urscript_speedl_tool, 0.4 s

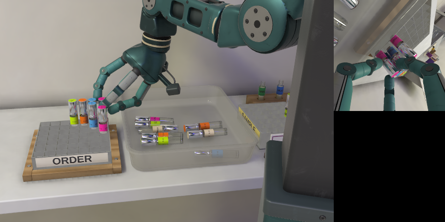R -124 346 769, -69 68 -24, -59 -73 -35, 28, tips 0 -23 153, 19 11 153, -20 11 153. Base. Camera 427, 0 43 90, 100 -1 0

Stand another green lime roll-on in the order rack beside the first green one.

speedl(in_tool([-0.002, 0.005, -0.016, 0.01, -0.01, -0.01]), a=5)
rq_move(204)
set_thumb([0.000, 0.000, 0.000])
set_index([0.000, 0.000, 0.000])
set_middle([0.000, 0.000, 0.000])
set_base([0.000, 0.000, 0.000])
